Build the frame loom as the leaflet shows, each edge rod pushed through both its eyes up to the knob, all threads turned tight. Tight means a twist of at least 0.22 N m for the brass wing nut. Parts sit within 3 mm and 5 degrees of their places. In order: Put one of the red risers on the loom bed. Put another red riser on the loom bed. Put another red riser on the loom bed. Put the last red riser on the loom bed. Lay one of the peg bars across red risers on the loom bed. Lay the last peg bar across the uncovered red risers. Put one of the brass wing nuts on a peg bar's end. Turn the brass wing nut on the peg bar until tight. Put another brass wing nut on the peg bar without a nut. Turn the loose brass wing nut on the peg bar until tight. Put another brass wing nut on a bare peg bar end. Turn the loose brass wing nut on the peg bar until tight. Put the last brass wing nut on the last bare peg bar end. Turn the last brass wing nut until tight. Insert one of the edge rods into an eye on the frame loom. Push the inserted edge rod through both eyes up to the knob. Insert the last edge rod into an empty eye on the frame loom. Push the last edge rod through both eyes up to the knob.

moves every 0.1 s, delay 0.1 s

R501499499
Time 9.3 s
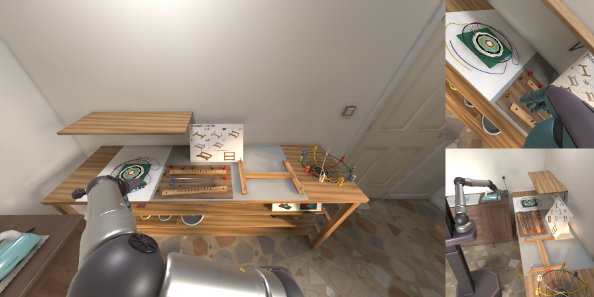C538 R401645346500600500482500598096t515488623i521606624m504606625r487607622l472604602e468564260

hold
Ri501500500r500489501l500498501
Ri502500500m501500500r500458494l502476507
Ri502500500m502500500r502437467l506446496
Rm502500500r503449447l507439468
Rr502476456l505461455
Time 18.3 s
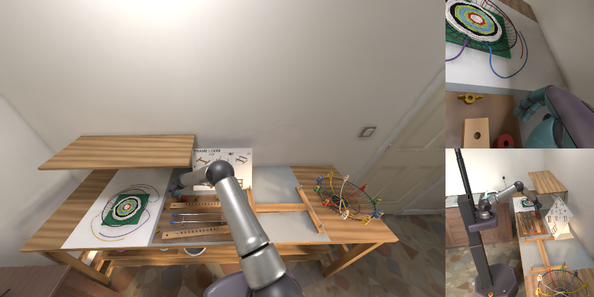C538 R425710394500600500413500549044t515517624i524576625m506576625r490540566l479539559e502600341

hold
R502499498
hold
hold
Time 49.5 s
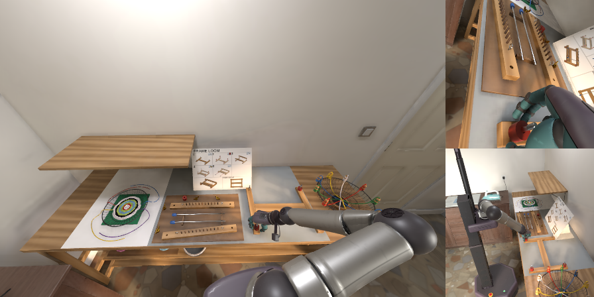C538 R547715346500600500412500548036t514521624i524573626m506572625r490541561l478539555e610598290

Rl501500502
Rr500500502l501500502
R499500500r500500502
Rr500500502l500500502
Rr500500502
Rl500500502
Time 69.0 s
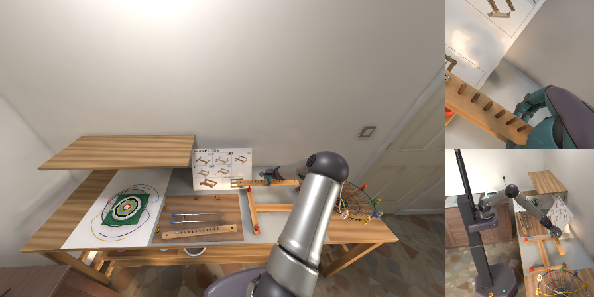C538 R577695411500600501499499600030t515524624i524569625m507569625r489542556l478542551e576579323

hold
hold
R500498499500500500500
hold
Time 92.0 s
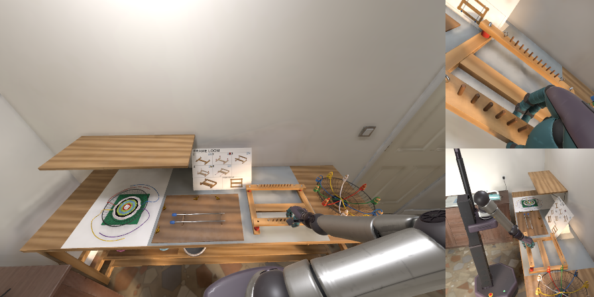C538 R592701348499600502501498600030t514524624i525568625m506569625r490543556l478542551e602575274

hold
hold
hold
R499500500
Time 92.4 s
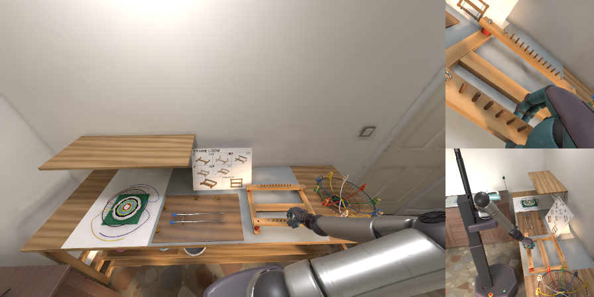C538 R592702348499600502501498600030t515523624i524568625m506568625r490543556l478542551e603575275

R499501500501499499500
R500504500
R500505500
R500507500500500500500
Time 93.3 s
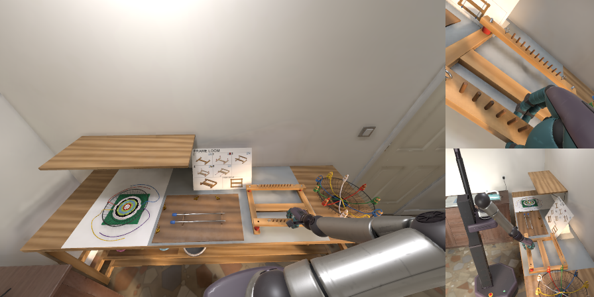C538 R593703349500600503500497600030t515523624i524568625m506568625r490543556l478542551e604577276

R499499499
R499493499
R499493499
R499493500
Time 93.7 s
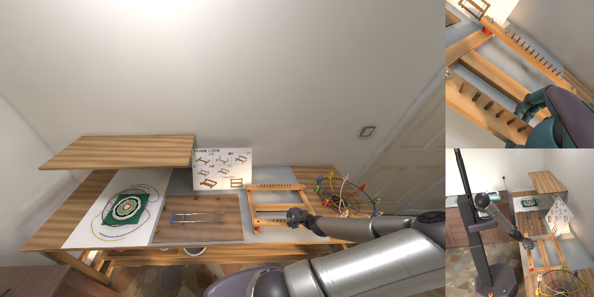C538 R592702348500600502500498600030t515523624i524568625m506568625r490543556l478542551e603576275

hold
hold
hold
hold
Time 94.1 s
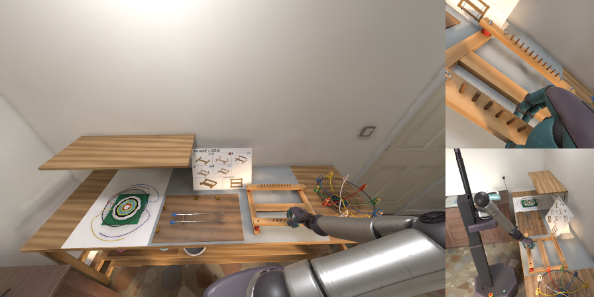C538 R592702348500600502500498600030t515523624i524568625m506568625r490543556l478542551e603575274

R500501499500498501500
R500502499500497501500
R501502499500497501500
R500501499
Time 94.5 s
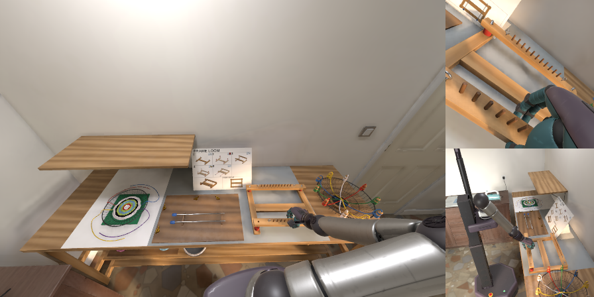C538 R593702348499600502498498600030t515523624i524568625m506568625r490543556l478542551e604577272

R499502499
R499504499
R499506500
R499507500
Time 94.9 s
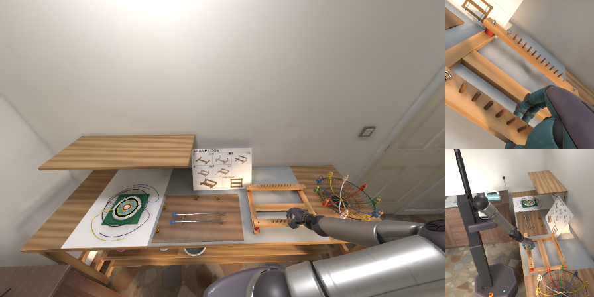C538 R593703348499600502498498600030t515523624i524568625m506568625r490543556l478542551e605578272

hold
hold
hold
R495497499t503533488m500485495
R489488499
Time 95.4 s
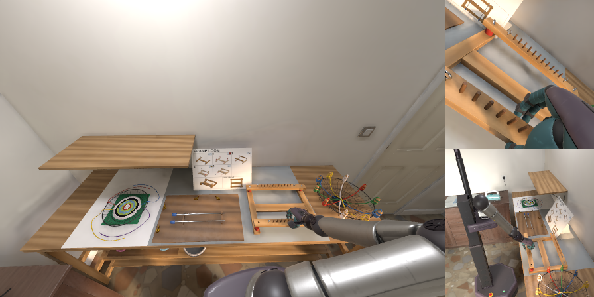C538 R593703348499600502498498600030t515523624i524568625m506568624r490543556l478542551e605578273

R478481499
R469475499
R468478499
R474483499
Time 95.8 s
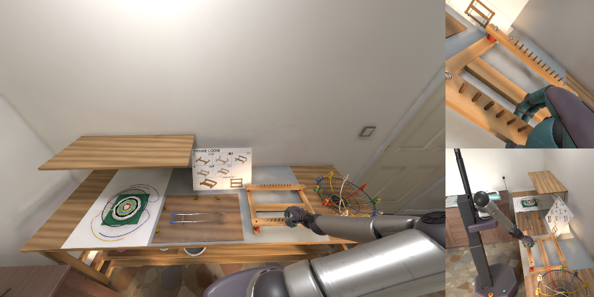C538 R586698348499600502498498600030t515523624i524568625m507568625r490543556l478542551e599570276

R484490499
hold
hold
R499499499
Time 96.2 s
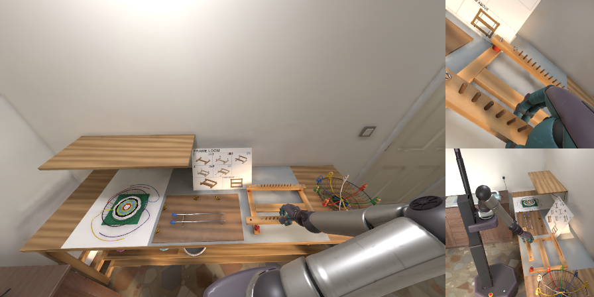C538 R581695348499600502498498600030t515523624i524568625m507568625r490543556l478542551e596567278

hold
hold
R511503500
R523508500499500499500
R532512500499501499500
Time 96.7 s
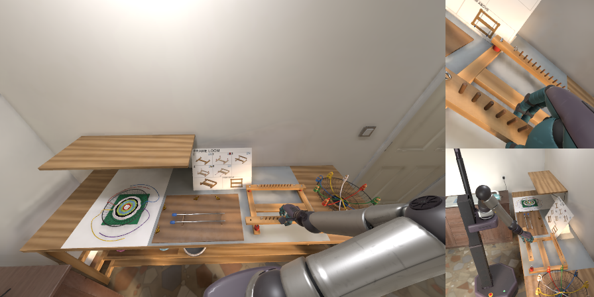C538 R582695348499600502498498600030t515523624i524568625m507568625r490543556l478542551e598568276

R531513500499501498500
R522513500
R512513500
hold
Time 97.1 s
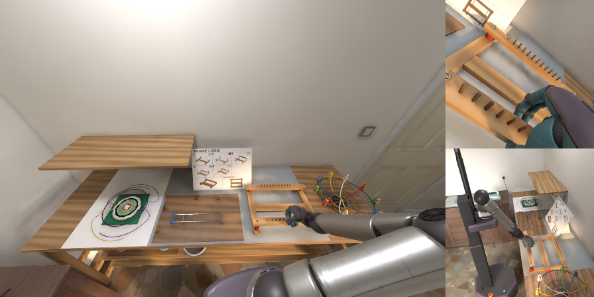C538 R591700348500600501498499600030t515523624i524568625m507568625r490543556l478542551e602574275

R501505499
hold
hold
hold
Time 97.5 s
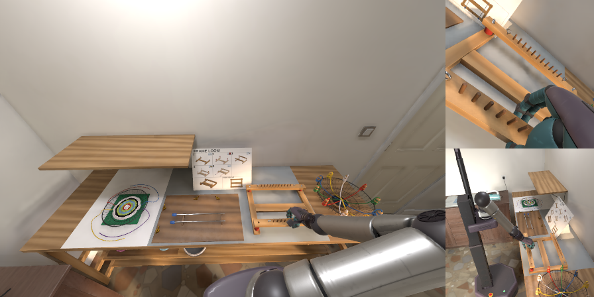C538 R592702348501600501498499600030t515523624i524568625m507568625r490543556l478542551e603575275

R499500500501501500500
R500501500502501500500
R500503500
R500505499
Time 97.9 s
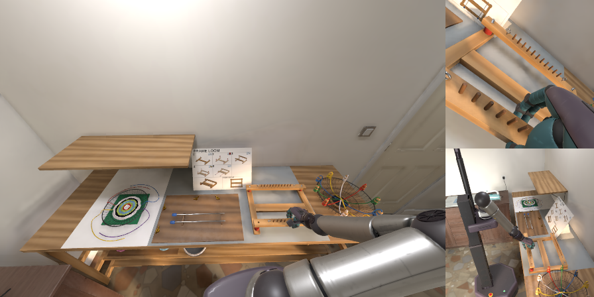C538 R592702348501600502499498600030t515523624i524568625m507568625r490543556l478542551e603576275

R499506499
R499506500
R500505500
hold
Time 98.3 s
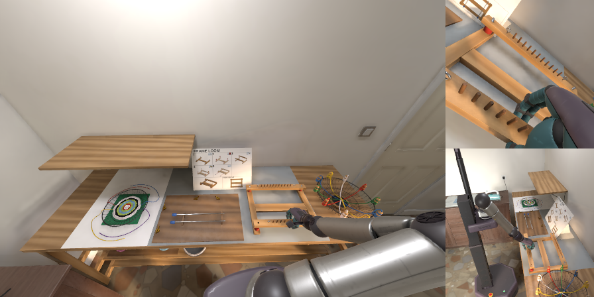C538 R592704348501600502499498600030t515523624i524568625m507568625r490543556l478542551e604578276

hold
hold
R499502499t504534488m498484493
R499504499
R499505500
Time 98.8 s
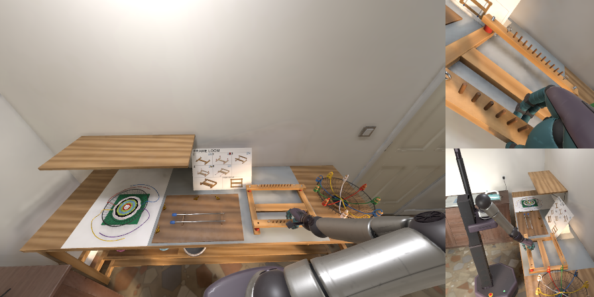C538 R592705348501600502499498600030t515523624i524568625m505568625r490543556l478542551e604578276

R499504501
R499502500
R499501498
R500500498
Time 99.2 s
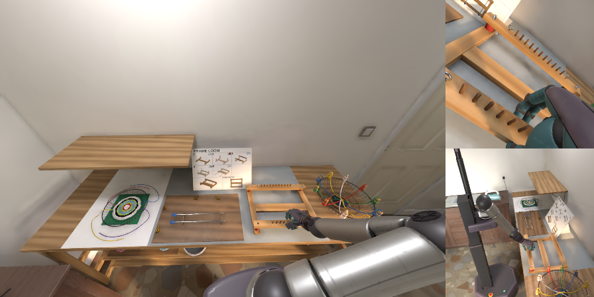C538 R592707348501600502499498600030t514523624i524568625m505568625r490543556l478542551e605579277

R501500499
R500500500
R498500500
R499501499
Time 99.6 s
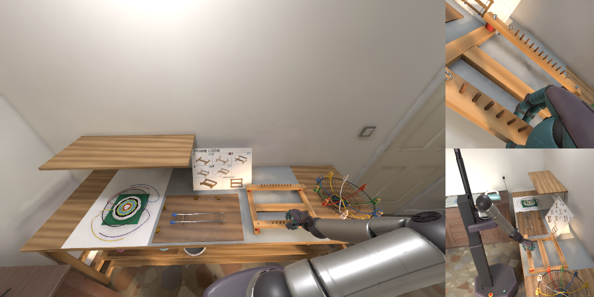C538 R592707348501600502499498600030t514523624i524568625m505568625r490543556l478542551e605579277

R501501498
R501503498
R500505499
R500507500
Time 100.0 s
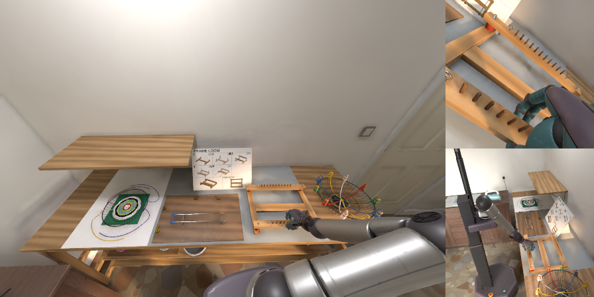C538 R593707348501600503499497600030t514523624i524568625m505568625r490543556l478542551e605580277

R500510500
R500511500t504533488m501485494
R500512499
hold
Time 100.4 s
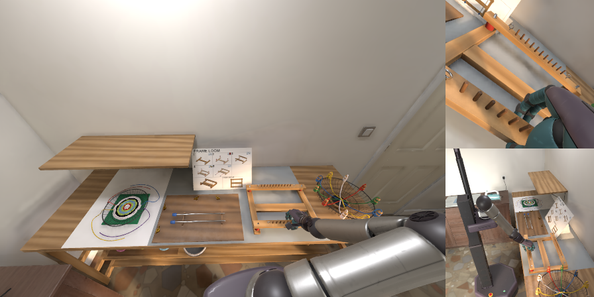C538 R593708349501600503499497600030t515523624i524568625m506568624r490543556l478542551e606581278

hold
R499507499
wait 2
R499499499
R499492499
R499492500
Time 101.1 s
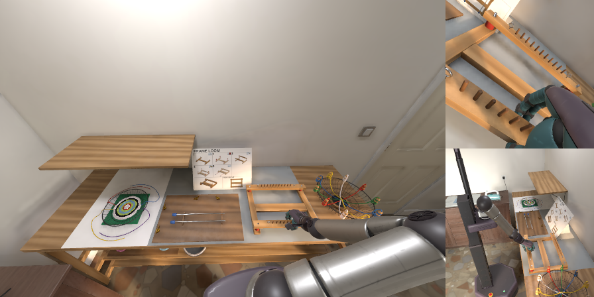C538 R593708348501600503499497600030t515523624i524568625m506568624r490543556l478542551e605580278

R498493501
R498497499
R499499497
R501500498
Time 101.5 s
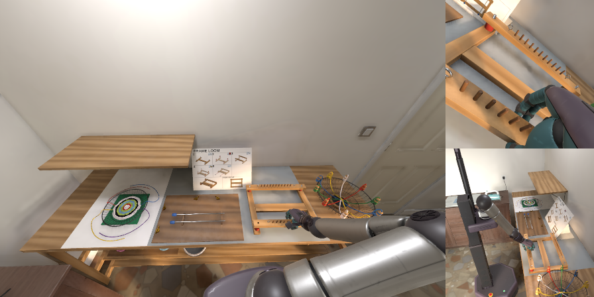C538 R592707348501600502499498600030t515523624i524568625m506568624r490543556l478542551e605579277

R502500500
R499500501
R497500500
R499500498
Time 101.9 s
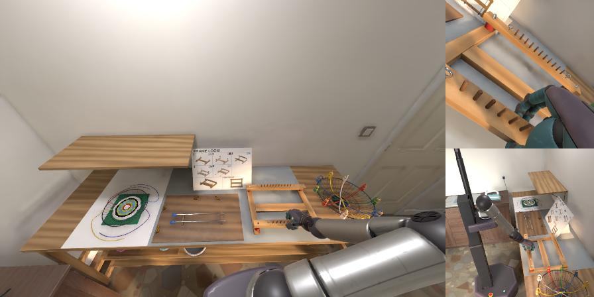C538 R593707348501600502499498600030t515523624i524568625m506568624r490543556l478542551e605579277

R501500498
R501502498
R500503500
R499506500
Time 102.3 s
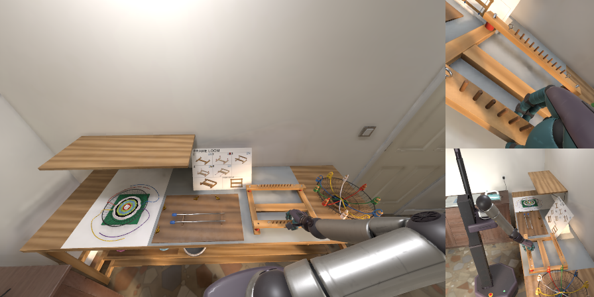C538 R593708348501600502499498600030t515523624i524568625m506568624r490543556l478542551e605580277

R499507500
R499507500
R499507499
R499507499
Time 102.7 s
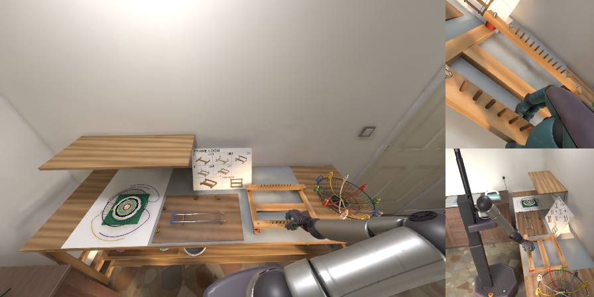C538 R593709349501600503499497600030t515523624i524568625m506568624r490543556l478542551e606581279

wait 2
R499499499
R499492499
R498492500
R497493500
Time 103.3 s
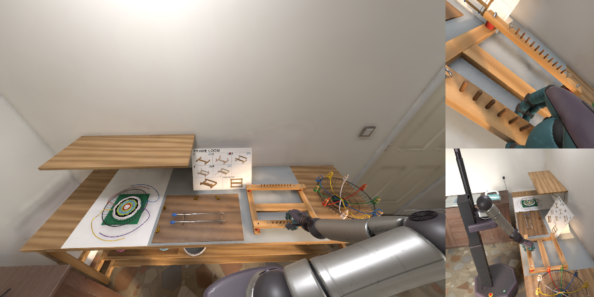C538 R592707348501600502499498600030t515523624i524568625m506568624r490543556l478542551e605579277

R498497498
R500499497
R501500499
R501500502
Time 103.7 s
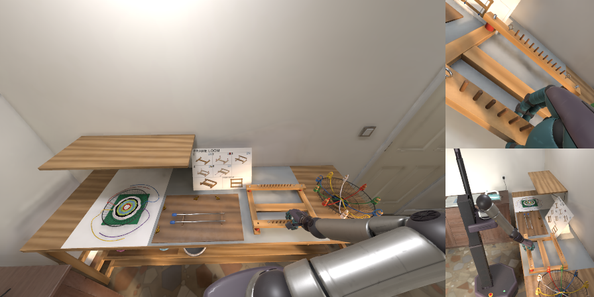C538 R592707348501600502499498600030t515523624i524568625m506568624r490543556l478542551e605579277

R499500501
R497500498
R499500497
R502500498
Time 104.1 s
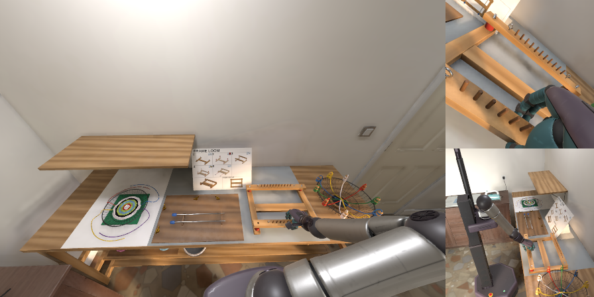C538 R592707348501600502499498600030t515523624i524568625m506568624r490543556l478542551e605579277

R502502500
R500503500
R498505500
R498507499
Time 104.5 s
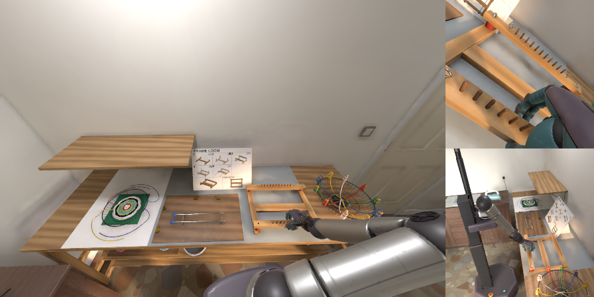C538 R593708348501600503499497600030t515523624i524568625m506568624r490543556l478542551e605580278

R498507499
R499507499
hold
hold
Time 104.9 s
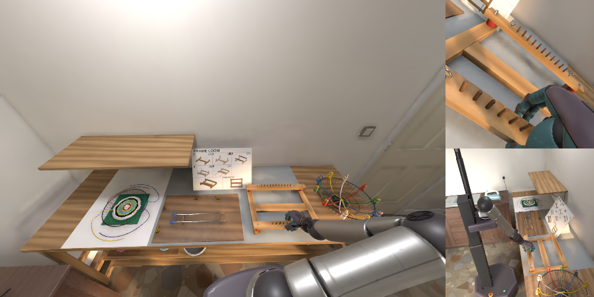C538 R593711348501600502499498600030t515523624i524568625m506568624r490543556l478542551e606582279

hold
R499498499
R499497499
R499498499
R499500500
R499501500
